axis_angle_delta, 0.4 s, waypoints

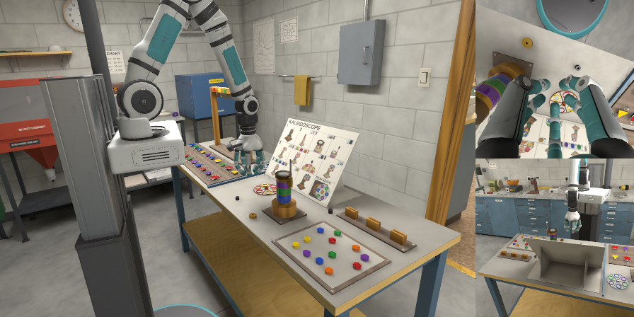R 414 82 137, 0 -1 -100, 40 92 -1, 34, tips 0 -25 147, 24 -8 147, 15 20 147, -15 21 147, -24 -8 147. Base. Camera 121 -896 535, 23 92 -32, 96 -26 -6

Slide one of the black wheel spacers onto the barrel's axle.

position: -4.5 5.7 -6.7; rotation: 0.99 0.09 0.14 0.3; gripper: 3.4; thumb: 0.0 0.0 0.0; index: 0.0 0.0 0.0; middle: 0.0 0.0 0.0; ring: 0.0 0.0 0.0; little: -0.1 0.1 0.0
